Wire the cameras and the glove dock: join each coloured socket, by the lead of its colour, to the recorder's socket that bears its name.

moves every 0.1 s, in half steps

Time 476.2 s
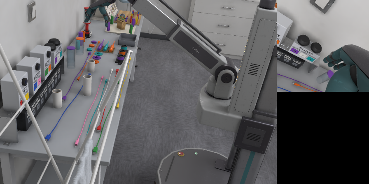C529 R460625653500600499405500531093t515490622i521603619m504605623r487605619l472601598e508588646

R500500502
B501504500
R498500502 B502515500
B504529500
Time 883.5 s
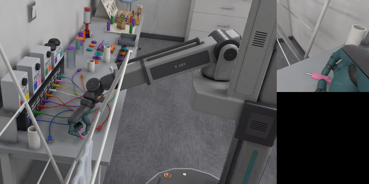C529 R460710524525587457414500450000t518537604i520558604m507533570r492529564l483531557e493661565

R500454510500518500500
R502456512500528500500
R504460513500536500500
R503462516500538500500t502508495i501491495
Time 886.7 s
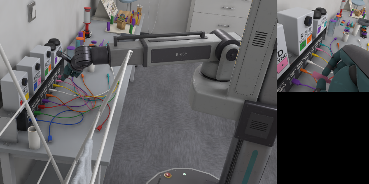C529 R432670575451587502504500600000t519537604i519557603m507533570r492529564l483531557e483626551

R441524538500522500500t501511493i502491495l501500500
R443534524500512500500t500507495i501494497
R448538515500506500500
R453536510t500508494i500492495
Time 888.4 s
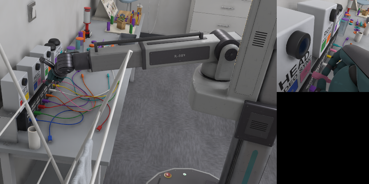C529 R412681580450587502503500600000t519537604i519558604m507533570r492529564l483531556e464636555

R490500502500498500500
R490500504
Ri502492495
Rt501509495i502490494
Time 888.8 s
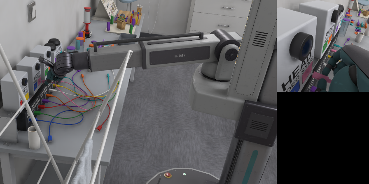C529 R411680580450587501502500600000t518537603i520558604m507533570r492529564l483531556e463636556

Rt502511494i502488493
Rt502512492i502487492
Rt502515490i502485490
R500500502
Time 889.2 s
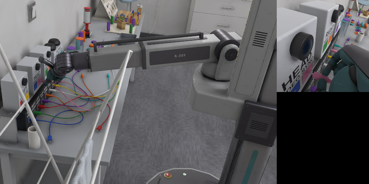C529 R411680580450587501502500600000t518537604i519557603m507533570r492529564l483531556e463636556

R504500501
R508502501
R511500502t502512492i502489493
R509500503t501507495i500494496l501500500
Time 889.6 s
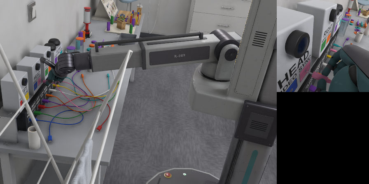C529 R413681580450587501502500600000t518537604i519557603m507533570r492529564l483531556e465636555

Ri501494497
hold
hold
R494502503500502500500
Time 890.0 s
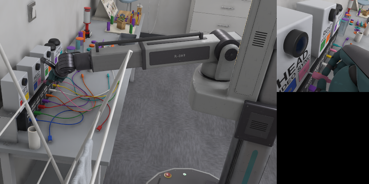C529 R413681580450587501502500600000t519537604i519558604m507533570r492529564l483531556e465636555

R491504506500504500500
R490504504
R492502503
R492500503
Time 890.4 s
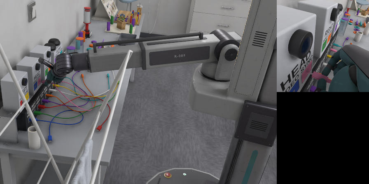C529 R411681580450587502504499600000t519537604i519558604m507533570r492529564l483531556e463636555

R492498503
hold
hold
hold
R496502503
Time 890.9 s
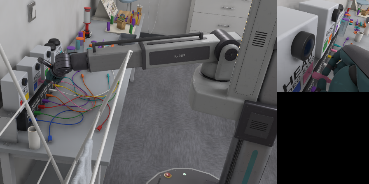C529 R411681581450587502504499600000t519537604i519558604m507533570r492529564l483531556e462636555

R492502503498498502500
R488500504
R488500502t501508495i502491494
Rt501510494i502489493
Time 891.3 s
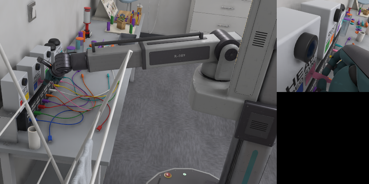C529 R409681581449586501503500600000t518537603i519558604m507533570r492529564l483531556e461636556

Rt501511493i502488492
Rt502513492i502487491
Rt502514491i501485490
Rt503515490
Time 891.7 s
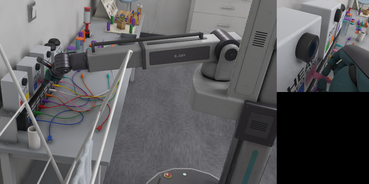C529 R409681581449586501503500600000t518537604i519557603m507533570r492529564l483531556e461636556

hold
R496502503t503518487i504483488l500500501
R490502504t504521485i505481486
R486500502t504521484i505481485
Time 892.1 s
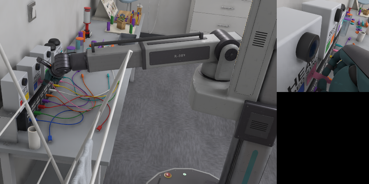C529 R409681581449586501503500600000t518537604i519557603m507533570r492529564l483531556e461637556

R482500503
R482502503
R486502502
R486502502t503521485i505480484
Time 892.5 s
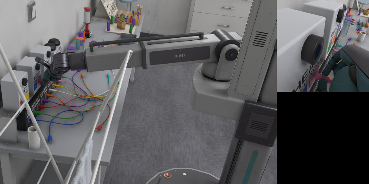C529 R407681581449586502503500600000t517538603i519557603m507533570r492529564l483531556e459637556

hold
hold
R492502501t503516490i504484489
R498502502t501506497i501494497r500500499
R500502502t500499500i500501500r500500501
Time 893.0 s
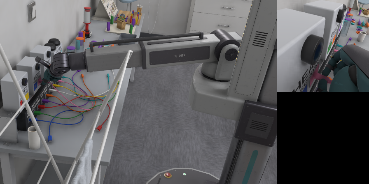C529 R407681581449586501503500600000t517537604i519558603m507533570r492529564l483531556e460636556

R502502502r499500500
Rt500499500i500501500r500500499
Rt500499499i500501500r500500499
R511502502500502500500t500497500i500502501
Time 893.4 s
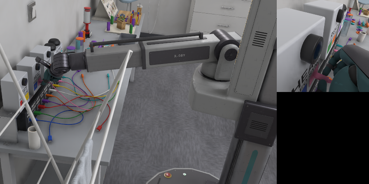C529 R408681581449586501503500600000t517536604i519560604m507533570r492529564l483531557e460636556

R520502501500504500500t500492501i499507501m500500504r500500503l500500503
R524500498500506498500t500492501i499507501m500501505l500500505
R522500498500506498500t500496500i499504501m500502509r499501509l500501510
R514500500t501500499m500502509l500501506
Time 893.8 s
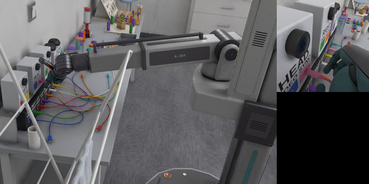C529 R413682580450586504507500600007t517528604i518566605m507534577r492529571l482531563e463636555

Ri500499500m500502507
Rt500501500m500501503r500501503l500500505
Rm499501503r500501503l500500505
Rt500501501i500498500m499501505r500501504l500501505
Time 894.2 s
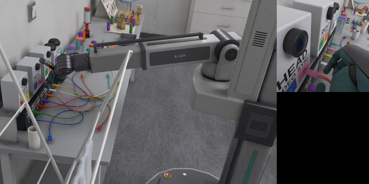C529 R413682580450586504507500600006t517529604i518566605m506535583r492531576l482531569e464636555

R495502505t500505500i500495499
R491502508
Ri501495499
Rt500502500i501495499
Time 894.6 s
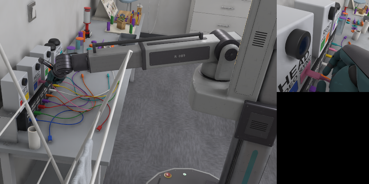C529 R412682581450586503507500600000t517534604i519560604m506536586r492531578l482532570e463637555

Rt500502500
Rt500502500i500496499
Rt500503500i500496499
R498500502t500503500i501496499
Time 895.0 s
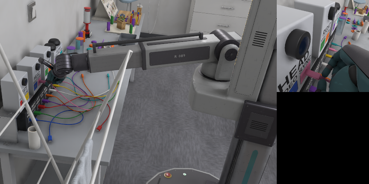C529 R412682581450586504507500600000t517537604i519556603m506536586r492531578l482532570e463637555

R496498501t500504500i500500501
R496498499t500501499i500498499
R492498499t501507495i501493495m500499497r500499497l501500498
R490500500t503511492i503487491m501498496r500499496l502499496
